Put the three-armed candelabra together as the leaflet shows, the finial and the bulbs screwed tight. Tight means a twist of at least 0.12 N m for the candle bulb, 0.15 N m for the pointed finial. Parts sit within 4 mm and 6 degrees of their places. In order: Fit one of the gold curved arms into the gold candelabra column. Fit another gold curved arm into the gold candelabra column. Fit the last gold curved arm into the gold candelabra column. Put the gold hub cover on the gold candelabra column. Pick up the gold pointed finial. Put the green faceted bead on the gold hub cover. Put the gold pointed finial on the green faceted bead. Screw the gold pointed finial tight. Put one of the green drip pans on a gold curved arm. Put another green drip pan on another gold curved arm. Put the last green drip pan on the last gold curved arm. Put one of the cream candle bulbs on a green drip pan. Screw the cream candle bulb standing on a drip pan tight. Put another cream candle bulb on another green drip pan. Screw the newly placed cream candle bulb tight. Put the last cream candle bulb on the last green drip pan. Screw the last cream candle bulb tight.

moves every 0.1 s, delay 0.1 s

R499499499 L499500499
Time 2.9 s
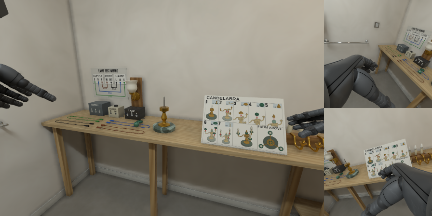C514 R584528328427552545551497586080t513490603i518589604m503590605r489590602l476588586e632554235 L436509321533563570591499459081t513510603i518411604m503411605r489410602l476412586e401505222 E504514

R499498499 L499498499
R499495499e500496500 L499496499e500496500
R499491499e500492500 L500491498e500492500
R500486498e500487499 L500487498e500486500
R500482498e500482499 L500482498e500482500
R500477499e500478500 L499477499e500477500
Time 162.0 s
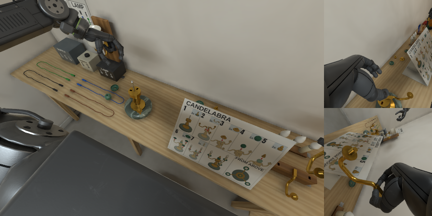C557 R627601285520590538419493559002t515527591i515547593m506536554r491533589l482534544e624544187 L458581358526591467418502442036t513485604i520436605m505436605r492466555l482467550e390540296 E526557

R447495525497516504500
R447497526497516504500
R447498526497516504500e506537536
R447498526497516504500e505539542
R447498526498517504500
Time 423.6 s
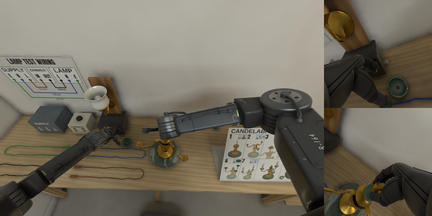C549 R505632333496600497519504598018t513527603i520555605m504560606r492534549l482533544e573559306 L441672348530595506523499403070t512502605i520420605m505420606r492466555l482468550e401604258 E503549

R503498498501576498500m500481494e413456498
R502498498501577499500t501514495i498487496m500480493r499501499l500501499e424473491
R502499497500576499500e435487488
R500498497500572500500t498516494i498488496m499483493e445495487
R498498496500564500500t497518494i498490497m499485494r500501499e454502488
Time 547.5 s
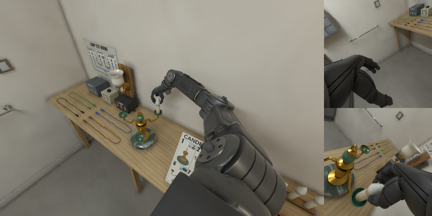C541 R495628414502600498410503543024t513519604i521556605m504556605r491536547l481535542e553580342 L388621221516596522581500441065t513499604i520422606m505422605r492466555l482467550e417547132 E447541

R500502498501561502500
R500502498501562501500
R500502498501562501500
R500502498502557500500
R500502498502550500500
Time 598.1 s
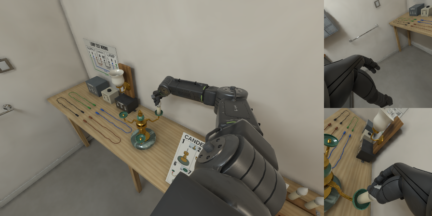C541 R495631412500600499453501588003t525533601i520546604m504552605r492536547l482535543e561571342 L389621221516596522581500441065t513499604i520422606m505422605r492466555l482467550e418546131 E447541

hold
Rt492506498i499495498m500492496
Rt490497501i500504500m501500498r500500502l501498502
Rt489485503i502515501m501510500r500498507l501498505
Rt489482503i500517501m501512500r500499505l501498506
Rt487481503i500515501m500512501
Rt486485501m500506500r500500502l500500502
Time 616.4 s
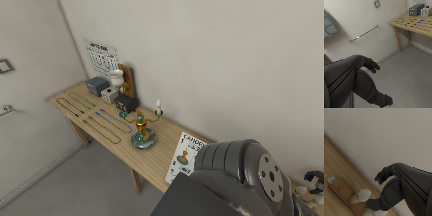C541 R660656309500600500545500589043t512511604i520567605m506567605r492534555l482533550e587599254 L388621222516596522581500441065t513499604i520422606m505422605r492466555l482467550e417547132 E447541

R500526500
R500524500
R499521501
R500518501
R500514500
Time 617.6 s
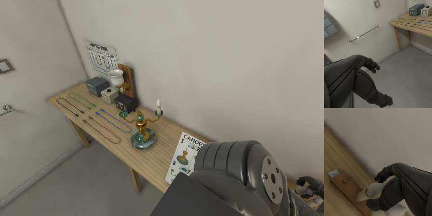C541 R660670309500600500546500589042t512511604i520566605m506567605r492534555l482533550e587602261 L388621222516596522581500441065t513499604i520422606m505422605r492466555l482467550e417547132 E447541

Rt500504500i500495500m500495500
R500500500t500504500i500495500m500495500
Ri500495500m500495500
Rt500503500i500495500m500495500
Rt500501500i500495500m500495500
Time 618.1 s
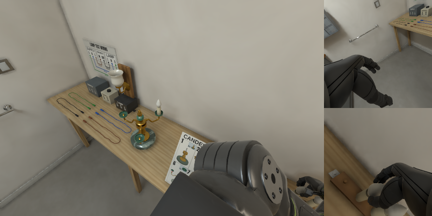C541 R660670309500600500546500589028t513518604i520558605m506559605r492534555l482533550e587602261 L388621222516596522581500441065t513499604i520422606m505422605r492466555l482467550e417547132 E447541

Ri500499500m500499500
Rt501507499i500498499m500498499r500500499l500500499
Rt501514497i499496498m499496498r500500497l500500498
Rt501516496i499493498m499494497l501500498
R500499500l501500498
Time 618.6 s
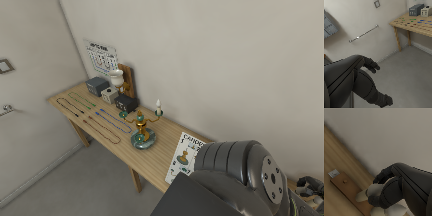C541 R660670309500600500546500589025t513519604i520556605m505557605r492534554l482533549e587602261 L388621222516596522581500441065t513499604i520422606m505422605r492466555l482467550e417547132 E447541

R500494500t501514497i499492498m500492498r500500498l501500498
R500487500r500500498
R500482501r500500498l500500498
R499478501r500500498l500500498
R499476501
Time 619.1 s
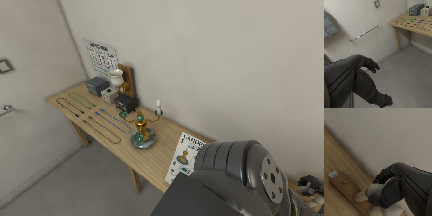C541 R660667309500600500546500589024t513519604i520556605m505556605r492534551l483533546e587602259 L388621222516596522581500441065t513499604i520422606m505422605r492466555l482467550e417547132 E447541

R499474500m500493497r500500498l500500498
R500471500
R500469500
R500471500e501494490
R499476501r500501499l500501499
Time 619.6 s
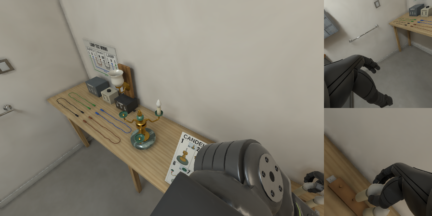C541 R660656309500600500546500589024t513519604i520555605m505556605r492534548l482533544e588599254 L388621222516596522581500441065t513499604i520422606m505422605r492466555l482467550e417547132 E447541

hold
R500492500
hold
Rt500515496r499501499l500501500
hold
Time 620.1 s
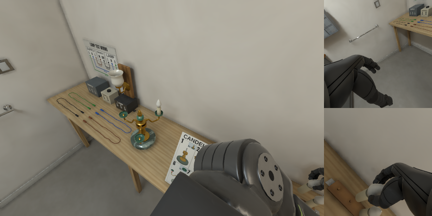C541 R660650309500600500546500589024t513519604i520555605m505556605r492535548l482534543e588598252 L388621222516596522581500441065t513499604i520422606m505422605r492466555l482467550e417547132 E447541

hold
R485487506501491503500
R470473511502483505500
R459463514503477507500
R455460515503476508500
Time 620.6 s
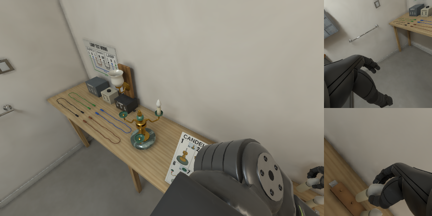C541 R658648309499600500542500591024t512519604i520555605m505557605r491535547l482535543e587597250 L388621222516596522581500441065t513499604i520422606m505422605r492466555l482467550e417547132 E447541

R455459515503475508500
R454459517503475508500
R452459519504474507500e506485491
R449459521505475506500e508480488
R445460524507475504500e508479488
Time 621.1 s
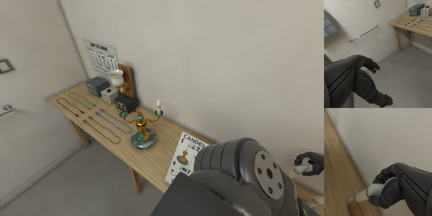C541 R639630316488599502507498600024t512519604i520555605m505557605r491535547l482535543e588594245 L388621222516596522581500441065t513499604i520422606m505422605r492466555l482467550e417547132 E447541

R442461527508475502500
R439463530510477499500
R438466533512478497500t502515496r500501500
R437468535513480495500
R437470536514481493500
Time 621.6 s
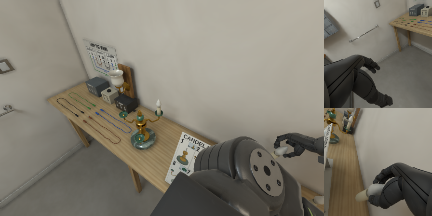C541 R616615327487599509474488596024t512519604i520555605m505557605r491536547l482535543e590589242 L388621222516596522581500441065t513499604i520422606m505422605r492466555l482467550e417547132 E447541

R437471536515481492500
R437471537515482492500
R437471537516482492500
R438472537515482492500
R437474536515481493500
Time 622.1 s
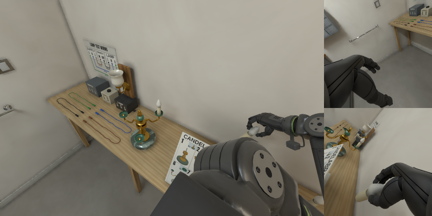C541 R591603342494597525449475582024t512519604i520556605m505557605r491536547l482535543e590593247 L388621222516596522581500441065t513499604i520422606m505422605r492466555l482467550e417547132 E447541

R435477535514480493500
R433482532512479494500e503513543
R430488530510478495500
R428497526507477496500
R427505522504476497500
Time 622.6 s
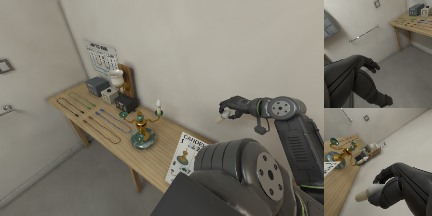C541 R565595355494591540426469560024t512519604i520556605m505557605r491536547l482535543e592597261 L388621222516596522581500441065t513499604i520422606m505422605r492466555l482467550e417547132 E447541

R427512518501476498500
R428518514499475498500
R429522512497475499500
R429524511496475499500
R429524511496475499500
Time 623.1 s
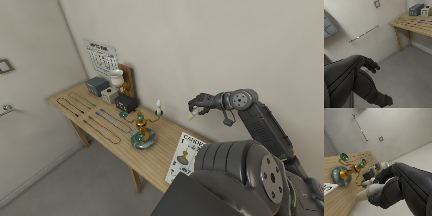C541 R536600363484591538410471532024t512519604i520556605m505557605r491536547l482535543e592598280 L388621221516596522581500441065t513499604i520422606m505422605r492466555l482467550e417547132 E447541

R429525511496475499500
R431524510496475498500
R434522508496475497500
R441519506496475496500
R447516504497475495500
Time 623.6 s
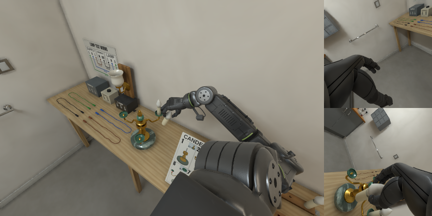C541 R507610366475594525403475500024t513519604i520556605m505557605r491536547l482535543e586595304 L388621221516596522581500441065t513499604i520422606m505422605r492466555l482467550e417547132 E447541

R455513502497475494500
R460510501498475493500e475467553
R466508499498476493500e475464549
R470506498499476492500e471467544
R475504498499477491500
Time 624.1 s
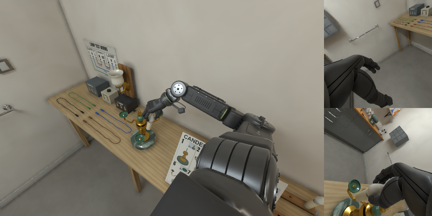C541 R488616366478597512407482468024t513519604i520556605m505557605r491536547l482535543e576585326 L388621221516596522581500441065t513499604i520422606m505422605r492466555l482467550e417547132 E447541

R478502497499477491500e462487531
R479502496499476491500e460493526
R480501495499476491500e458497523
R480501495500476490500e457493522
R480500494500477490500e460482522
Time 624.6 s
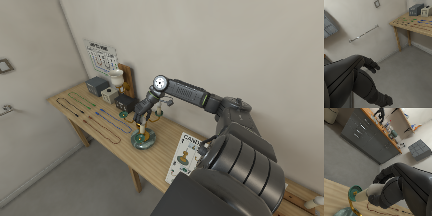C541 R479618365487599504419492442024t513519604i520556605m505557605r491536547l482535543e562579339 L388621221516596522581500441065t513499604i520422606m505422605r492466555l482467550e417547132 E447541

R482500495500479491500e462473522
R485500496500482492500e467468519
R489500497500486494500e474472514
R493499498500490496500e480477510
R497499498500494498500e488485506
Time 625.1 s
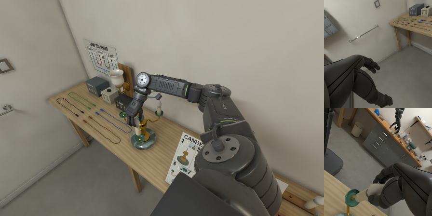C541 R472619363499600501440500420024t513519604i520556605m505557605r491536547l482535543e547570346 L388621221516596522581500441065t513499604i520422606m505422605r492466555l482467550e418546132 E447541

hold
hold
hold
hold
hold
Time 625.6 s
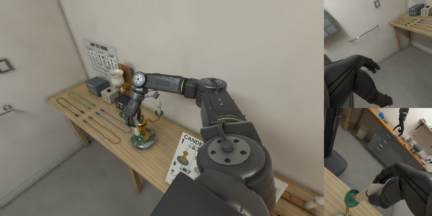C541 R471619363501600501446502416024t513519604i520556605m505557605r491536547l482535543e544566348 L388621221516596522581500441065t513499604i520422606m505422605r492466555l482467550e417546132 E447541

hold
hold
R501499498
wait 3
R504505498
R506510496e503498500
R507515496e504500499
R506515496500500501500e504500499
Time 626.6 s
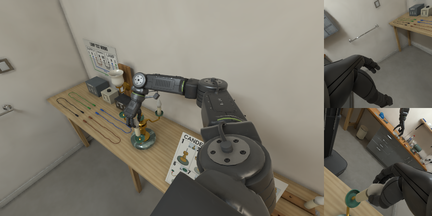C541 R471620362501600501446502416024t513519604i520556605m505557605r491536547l482535543e545566348 L388621221516596522581500441065t513499604i520422606m505422605r492466555l482467550e418546132 E447541

R505514497
R503511498
R502509499
R501507499
R501506499
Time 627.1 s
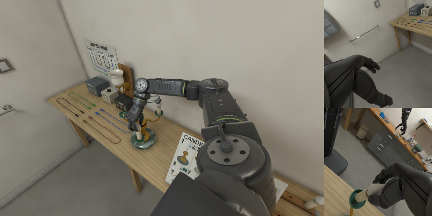C541 R473626361500600501446501416024t513519604i520556605m505557605r491536547l482535543e546567347 L388621221516596522581500441065t513499604i520422606m505422605r492466555l482467550e417546132 E447541

R501506499
hold
R500502499
hold
hold
